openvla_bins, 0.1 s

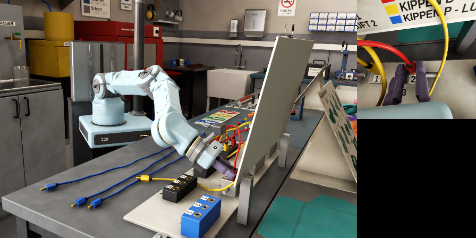R 133 138 816, 80 57 -19, -36 21 -91, 20. Camera 393, 4 -97 -24

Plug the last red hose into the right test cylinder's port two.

120 119 127 128 128 128 69
